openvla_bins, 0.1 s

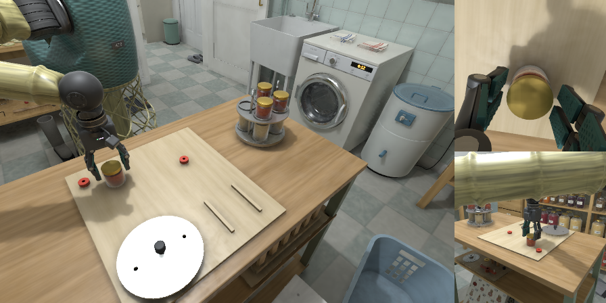R -331 41 692, -4 76 65, -83 34 -44, 65. Base. Camera 565, 3 -76 -65

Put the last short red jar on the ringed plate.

128 130 130 128 128 128 149 128 128 128
